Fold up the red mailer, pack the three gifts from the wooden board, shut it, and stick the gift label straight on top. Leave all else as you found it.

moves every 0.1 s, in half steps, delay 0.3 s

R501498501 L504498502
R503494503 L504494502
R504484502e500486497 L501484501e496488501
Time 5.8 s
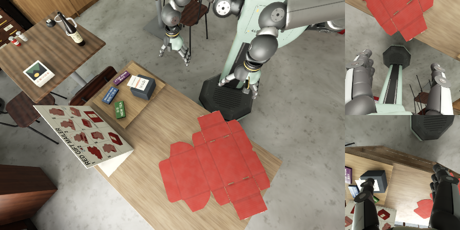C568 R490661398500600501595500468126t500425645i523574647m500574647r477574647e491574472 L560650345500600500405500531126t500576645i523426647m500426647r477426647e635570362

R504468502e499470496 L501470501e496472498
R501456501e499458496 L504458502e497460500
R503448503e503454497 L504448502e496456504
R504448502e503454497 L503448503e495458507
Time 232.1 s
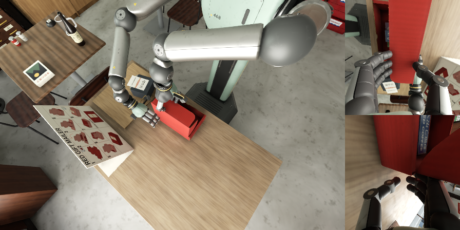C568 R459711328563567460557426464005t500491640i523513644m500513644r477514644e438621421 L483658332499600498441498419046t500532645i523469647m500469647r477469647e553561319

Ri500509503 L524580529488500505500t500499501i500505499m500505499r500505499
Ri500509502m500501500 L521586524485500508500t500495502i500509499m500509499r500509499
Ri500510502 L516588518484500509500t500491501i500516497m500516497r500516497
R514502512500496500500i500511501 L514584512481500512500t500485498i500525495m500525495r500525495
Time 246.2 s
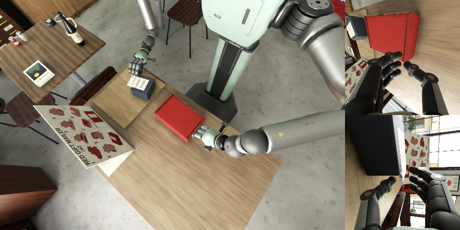C568 R428699402466517408494401484030t500475645i523523647m500523647r477523647e442620496 L518681299457582537562557446004t500511645i523490647m500490647r477491646e620599292

hold
R503498500
hold
hold
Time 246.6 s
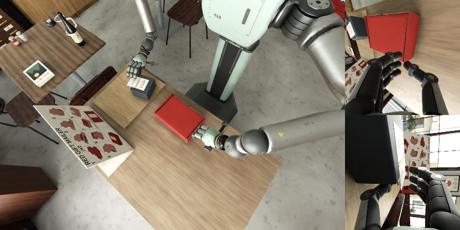C568 R426699396465517408494401484030t500475645i523523647m500523647r477523647e441621494 L518681299457582538562557446004t500511645i523490647m500490647r477491646e620599292

R501498501
hold
R500498500
R500500500
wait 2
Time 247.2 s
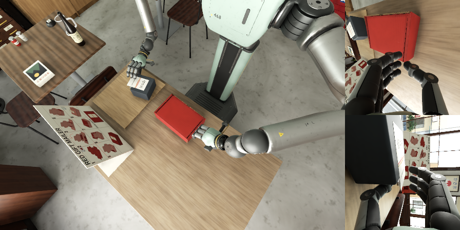C568 R426699396465517408494401484030t500475645i523523647m500523647r477523647e441621494 L518681299457582538562557446004t500511645i523490647m500490647r477491646e620599292

hold
Rt500504500i500496500m500496500r500496500
Rt500506500i500495500m500495500r500495500
Ri500495500m500495500r500495500
Rt500506500i500494500m500495500r500494500
Rt500506500i500495500m500495500r500495500
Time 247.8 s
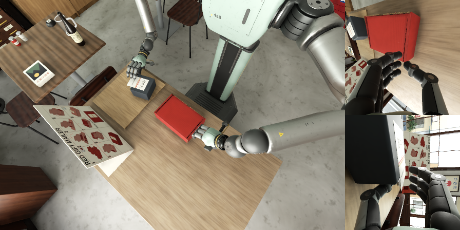C568 R426699396465517408494401484029t500476645i523522647m500523647r477522647e441621494 L518681299457582538562557446004t500511645i523490647m500490647r477491646e620599292

Rt500505500i500494500m500495500r500494500
Rt500505500i500494500m500495500r500494500
Rt500505500i500494500m500495500r500494500
Rt500505500i500494500m500495500r500494500
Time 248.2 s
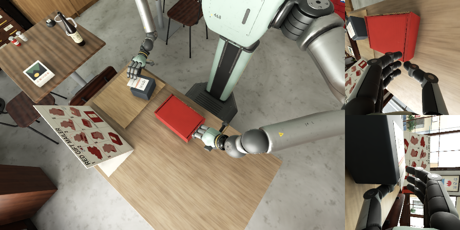C568 R426699396465517408494401484018t500482645i523517647m500517647r477516647e441621494 L518681299457582538562557446004t500511645i523490647m500490647r477491646e620599292

Rt500505500i500494500m500495500r500494500
Rt500505500i500495500m500495500r500495500
Rt500503500i500498500m500497500r500499500
R501498501t500504498i500497498m500498499r500498499
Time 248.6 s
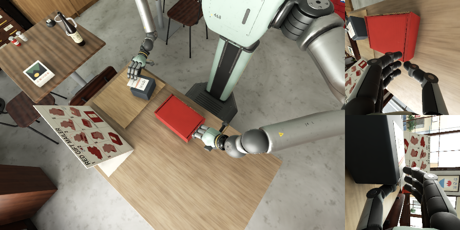C568 R426699396465517408494401484005t500488645i523509647m500511647r477509647e441621494 L518681299457582538562557446004t500511645i523490647m500490647r477491646e620599292

Rt500509495i500494496m500495497r500496497
Rt500514492i500491495m500492496r500493496
L501498501
Rt500513493m500491496r500495498
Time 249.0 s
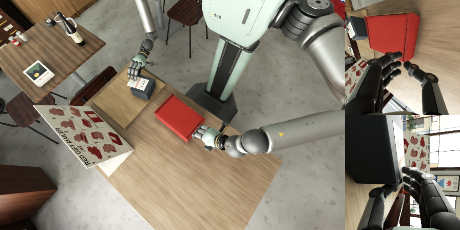C568 R426699396465517408494401484000t500491645i523507648m500508647r477505647e441621494 L518681299457582538562557446004t500511645i523490647m500490647r477491646e620599292

Rt500512494i500491497m500490496
hold
Rt500510495
hold
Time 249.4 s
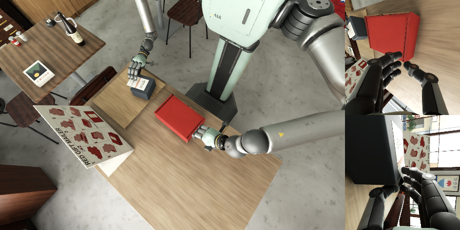C568 R426699396465517408494401484000t500495643i523506646m500508647r477499643e441621494 L518681299457582538562557446004t500511645i523490647m500490647r477491646e620599292

R503496503m500489495
R503488503
R503476503t500510495
R500462503i500494497m500488495
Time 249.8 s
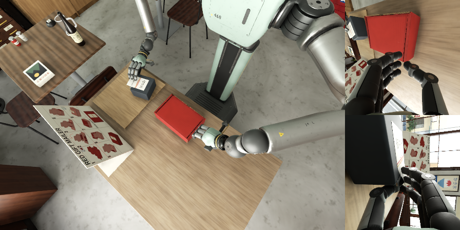C568 R426699396465517408494401484000t500495643i523505647m500508647r477497643e441621494 L518681299457582538562557446004t500511645i523490647m500490647r477491646e620599292

R499448496504498499500
R495436486509496498500
R501434475509490498500t500511495i500497499
R516446464510480499500
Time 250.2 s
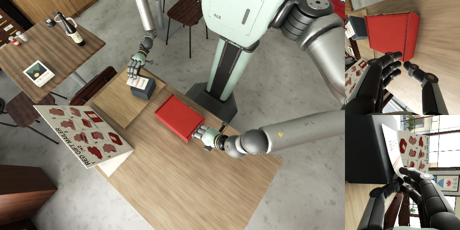C568 R426696396465517408494401484000t500495643i523502646m500508647r477497643e442617497 L518681299457582538562557446004t500511645i523490647m500490647r477491646e620599292

R529462452508472500500
R544476441507464502500
R553486439508458503500i500496498m500486494
R554488438508456503500
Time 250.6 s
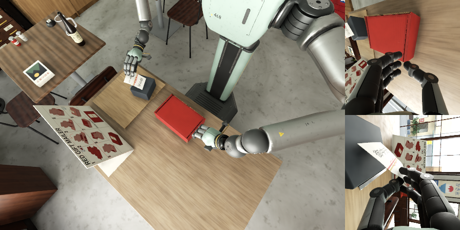C568 R426682391473524407494403477000t500496643i523502646m500509647r477497643e445606505 L518681299457582538562557446004t500511645i523490647m500490647r477491646e620599292

R554490438507458502500
R556490436507458502500
R556490436508456503500
R554490435510456502500e465508432
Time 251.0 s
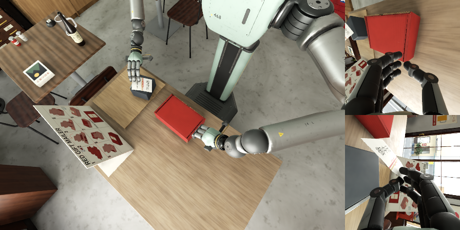C568 R437679377500529404503404471000t500496643i523502646m500509647r477497643e443606503 L518681299457582538562557446004t500511645i523490647m500490647r477491646e620599292

R554490438508458500500
R553488436507458502500
R557492435508460503500
R558492433510462505500
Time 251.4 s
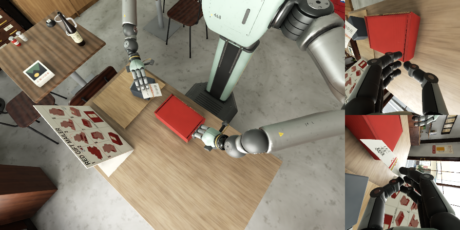C568 R449677363530535411514406468000t500496643i523502646m500509647r477497643e437609491 L518681299457582537562557446004t500511645i523490647m500490647r477491646e620599292

R563498435511470506500
R568504435512480508500
R565514444514490512500e493494412
R559518449515496516500
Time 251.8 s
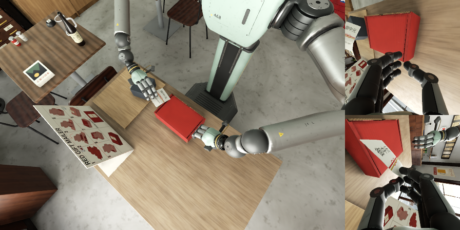C568 R461676348555540426525408469000t500496643i523502646m500509647r477497643e430611472 L518681299457582537562557446004t500511645i523490647m500490647r477491646e620599292

R544522465515500513500
R525520483512500511500
R510514493508500509500t500510495m500485494
hold
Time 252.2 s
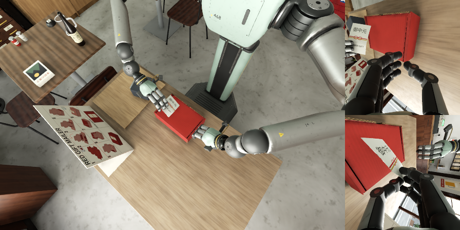C568 R475679335558552437536414463000t500496643i523502646m500509647r477497643e428610452 L518681299457582538562557446004t500511645i523490647m500490647r477491646e620599292

hold
hold
hold
R507506496500504500500t500505497i500498499m500492496
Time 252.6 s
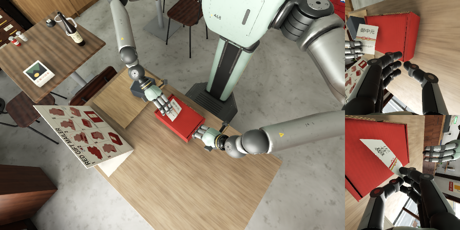C568 R479682332555559441541419457000t500496644i523502646m500509647r477497643e429610446 L518681299457582538562557446004t500511645i523490647m500490647r477491646e620599292

R513512494501506501500t500501500i500499500m500499500
R516516494503506503500t500499500i500501500m500501500r500501500
R515520492503508503500
R510524496503506503500t500499500i500502500m500501500r500502500
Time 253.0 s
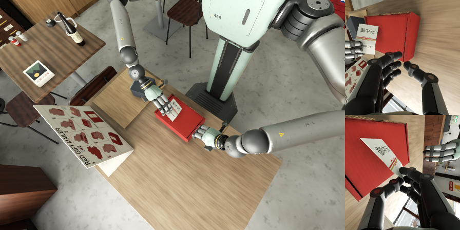C568 R479683332554559440540419457000t500495644i523502646m500509647r477497643e429610446 L518681299457582538562557446004t500511645i523490647m500490647r477491646e620599293

R504524499503502503500t500498500i500502500m500501500r500502500
R501522501503500503500t500494500i500506500m500505500r500506501
R501520501504500502500t500490500i500509500m500506499r500512502
R501518501504500502500t500489500m500504499r500512503
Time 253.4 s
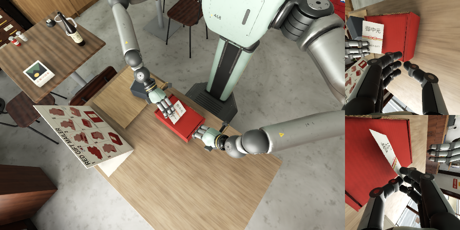C568 R482688330550561439540421453000t500494644i523503646m500510648r477498643e430612443 L518681299457582538562557446004t500511645i523490647m500490647r477491646e620599293

R501514501t500490501i500506501m500501500r500510503
Rt500492501m500499500r500506502
hold
hold
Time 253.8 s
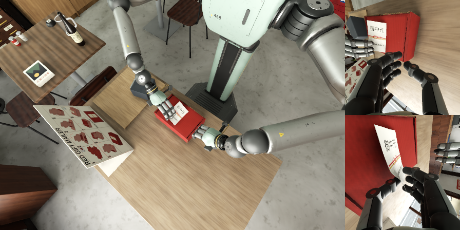C568 R482692330549564441541423451011t500486644i523511646m500515647r477507644e430614441 L518681299457582538562557446004t500511645i523490647m500490647r477491646e620599292

Rt500499500
Rt500501500r500501500
Rt500502500 L500498506499500499500
Rt500503500 L495500521493500493500
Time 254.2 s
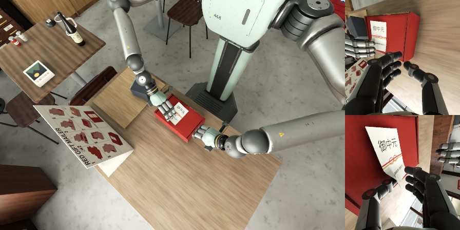C568 R482693330549564441541423451017t500479645i523513646m500514647r477513646e430614440 L518681299457582538562557446004t500511645i523490647m500490647r477491646e620599292

Rt500503500 L487502539488500487500
Rt500503501 L477504558481500479500e438480494
Rt500503501e500496492 L474506572477500472500e411472491
Rt500503500 L471506578476500471500e393472498
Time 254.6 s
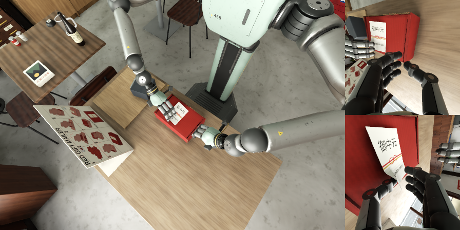C568 R482693330549564441541423451016t500480645i523513647m500514647r477514646e430614440 L518681300459584536563555445004t500511645i523490647m500490647r477491646e619598292

L472508577474500472500e378476508
L474510578473500470500e362476520
L472508577474500472500
L471512569477500475500e360480546
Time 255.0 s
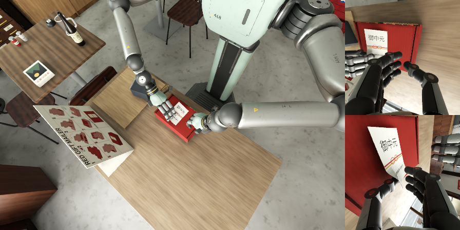C568 R482693330549564441541423451013t500484646i523513647m500514647r477514646e430614440 L513683314475594522571533438004t500511645i523490647m500490647r477491646e602593291

L472516561481500479500e373474556
L475522544488500487500e404490549
L480528529493500493500e440510532
L489528515e468516518
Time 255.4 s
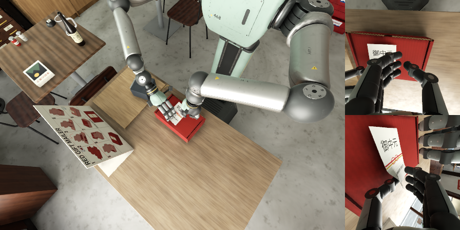C568 R482693330549564441541423451012t500485645i523513647m500514647r477514646e430614440 L507686330495600504575506435004t500511645i523490647m500490647r477491646e572588298

L495526507
L499522501
L501520501
Rt500500499 L503516500
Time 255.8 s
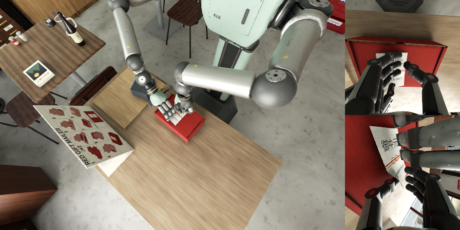C568 R482694330549564441541423451012t500485645i523513647m500514647r477514646e430614440 L502692337503600497575496435004t500511645i523490647m500490647r477491646e557588306

L504512502r500499501
Rt500500499 L506512500m500499500
Lr500497502
Lm500498501
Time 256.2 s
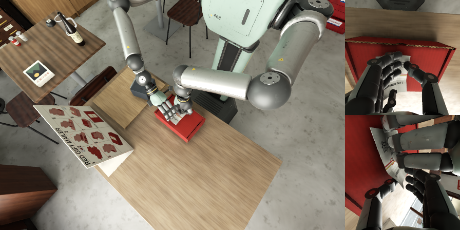C568 R482693330549564441541423451012t500484645i523513647m500514647r477514646e430614440 L501696338502600497575496434003t500511645i523490647m500491646r477492645e556591307

hold
R500498500t500501500 Lr500496502
R497498503 Lt500501501i500498501
R491498508 Li500497501m500497502r500495503
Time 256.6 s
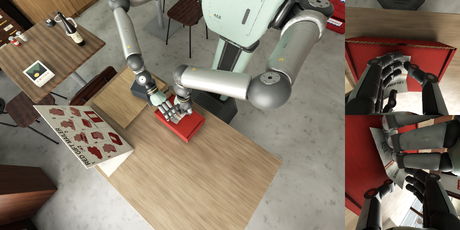C568 R482693330549564441541423451013t500483645i523513647m500514647r477514646e430614440 L501696338502600497575497434002t500511644i523491646m500491646r477492645e556591307

R485498513
R481498517 Lr500495503
R478496520500502503500t500503499
R473494521 L507512499i500496501m500497501
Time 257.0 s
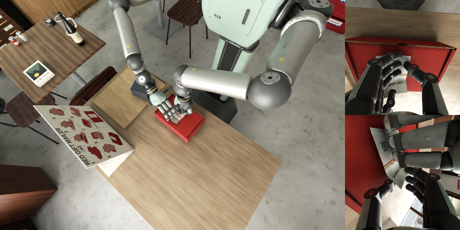C568 R481694331549564441541423451014t500482645i523513647m500514647r477514646e430614441 L501696338502600497575497434002t500511645i523491646m500491646r477491646e556591307

R466490522t500504499
R459482529t500505498
R454476542t500502499e494474541 Li500499501
R449470548 Lt500499500i500501500
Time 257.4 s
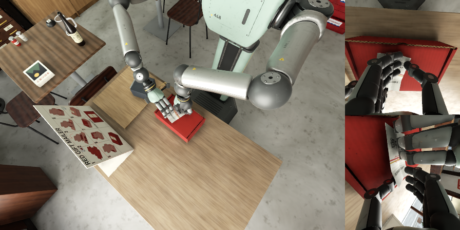C568 R478694335549564441541423451015t500482646i523513647m500514647r477514646e429613445 L501696338501600497575497434004t500512645i523491646m500490647r477489647e556591306

R453466556503496506500t500499500
R460460560506494513500
R479454560510492520500 Lt500499499i500502499r500496503
R496452558512490525500
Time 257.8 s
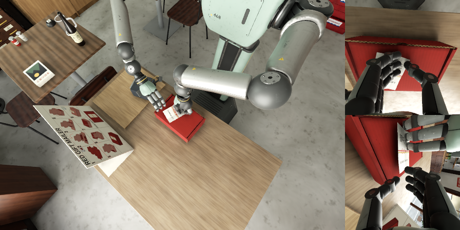C568 R467689343548564440541423451011t500485644i523513647m500514647r477514646e428608456 L501696338501600496575497434004t500512645i523488647m500490647r477490646e556591306

R503452557513488529500 Li500503499
R504454555516488529500
R506460548513490526500
R505470536510492520500e501468507
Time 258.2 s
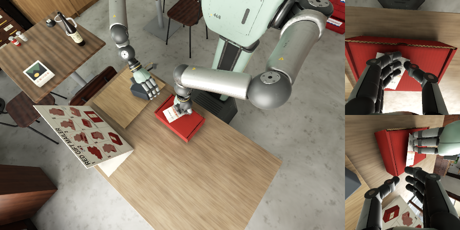C568 R461679357542574447554433449012t500485645i523513647m500514647r477514646e429600467 L501696338501600496575497434003t500511645i523489647m500490646r477491646e556591306

R503484519508496512500 Li500500501
R503494506504498504500 Li500499500r500495503
Lr500494503
hold
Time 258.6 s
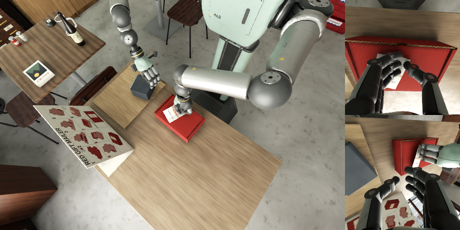C568 R461671368530585456569449449012t500485645i523513647m500514647r477514646e430593472 L501696338501600496575497434003t500511644i523491646m500490646r477491646e557591306

hold
hold
R504498496
Lt500501501i500499501
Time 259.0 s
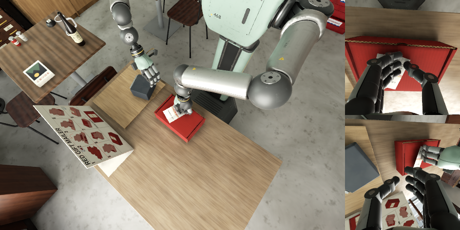C568 R461670368529586458570451448012t500485645i523513647m500514647r477514646e430592471 L501696338501600496575497434003t500511644i523491646m500490646r477491646e557591306

hold
Lr500493503
hold
R504500499
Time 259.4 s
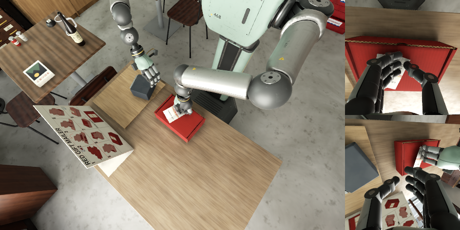C568 R461670368529586458570451448012t500485645i523513647m500514647r477514646e429592471 L501696338501600496575497434003t500511644i523490646m500490646r477491646e557591306

R507504493499502499500t500496500i500504500m500504500r500504500 Lm500497502
R509514483497506494500i500505500 Li500501500r500493504
R514526471495510488500i500504500 Li500501499
R519534461494514484500 Lr500492504
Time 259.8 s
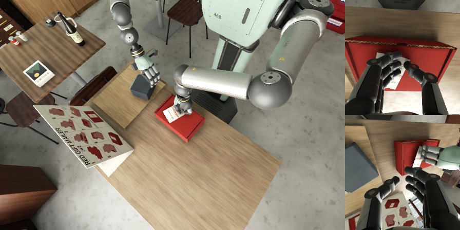C568 R461670368529586458570451448012t500485645i523513647m500514647r477514646e429592471 L501696338501600496575497434004t500511645i523489647m500490647r477491646e557591306

R521538457495516483500 Lm500497501
R521542454492516483500
R523542454492516483500 Lr500492503
R522540456492516483500
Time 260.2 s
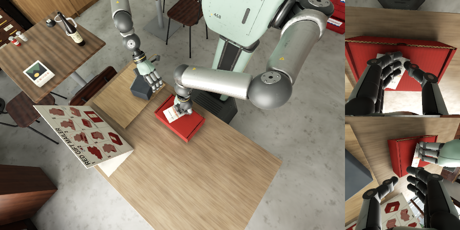C568 R464676362533582453562444445019t500481645i523518647m500518647r477517646e429595467 L501696338501600497575497434004t500512645i523490646m500490647r477491647e557591306

R519536461494516484500 Lr500491503
R517530468494512487500
R511518479495508491500
R505508490
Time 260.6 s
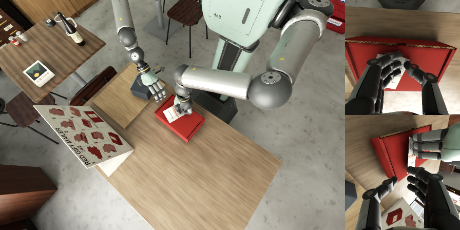C568 R468685352537575445547434441020t500481645i523518647m500518647r477518646e428603461 L501696338501600496575497434004t500512645i523490646m500490647r477491646e557591306

hold
Lt500500499
hold
Lr500491504
